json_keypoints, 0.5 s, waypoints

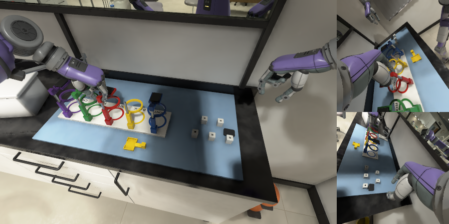R 349 -372 205, 0 0 -100, 84 54 0, 17, tips 15 24 124, 15 70 126, 6 44 74, -10 40 66. L 506 115 152, 11 -2 -99, 22 98 0, 4, tips 12 -34 124, 16 -61 125, 7 -45 62, -10 -43 56. Base. Head -14 49. Camera 103 -18 497, 64 -15 -75, -23 -97 0
{"right": {"points": [348.9, -372.0, 324.6, 333.2, -382.4, 204.6, 364.6, -362.1, 204.6], "thumb": [15.0, 24.3, 124.3], "index": [15.2, 69.6, 125.5], "middle": [6.3, 43.8, 74.3], "ring": [-9.7, 40.2, 66.1]}, "left": {"points": [492.7, 117.2, 270.9, 509.0, 126.2, 151.7, 503.7, 103.0, 151.6], "thumb": [11.8, -34.2, 123.6], "index": [16.4, -61.3, 124.9], "middle": [6.8, -44.8, 62.4], "ring": [-10.1, -43.2, 55.9]}, "base": [0.0, 0.0, 0.000], "head": [-0.236, 0.853]}

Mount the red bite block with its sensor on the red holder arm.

{"right": {"points": [349.2, -372.0, 324.5, 333.5, -382.5, 204.5, 364.8, -362.2, 204.4], "thumb": [15.2, 24.4, 124.3], "index": [15.1, 69.4, 125.5], "middle": [6.2, 43.7, 74.7], "ring": [-9.8, 39.5, 66.1]}, "left": {"points": [492.3, 115.5, 294.2, 514.0, 130.8, 175.7, 504.2, 94.6, 175.1], "thumb": [13.9, -22.8, 123.6], "index": [15.4, -72.8, 124.9], "middle": [6.8, -43.6, 69.8], "ring": [-10.0, -41.9, 61.1]}, "base": [0.1, 0.1, 0.001]}
